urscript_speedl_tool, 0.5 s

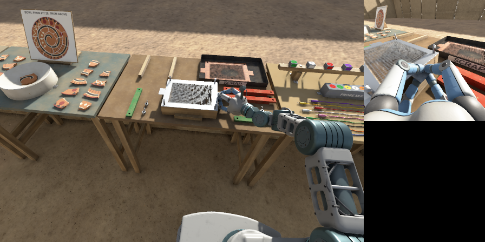R 206 626 697, -52 24 82, 68 69 23, 9, tips 0 -13 155, 14 0 155, 0 15 156, -14 0 156. Base. Head 9 50. Camera 689, 0 77 64, 100 0 0

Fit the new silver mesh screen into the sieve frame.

speedl(in_tool([-0.001, -0.015, -0.127, -0.07, -0.18, -0.03]), a=5)
rq_move(188)
set_thumb([0.000, -0.037, 0.005])
set_index([0.037, 0.000, 0.005])
set_middle([0.000, 0.038, 0.004])
set_ring([-0.044, 0.000, 0.005])
set_base([0.000, 0.000, 0.000])
set_head([0.00, 0.00])
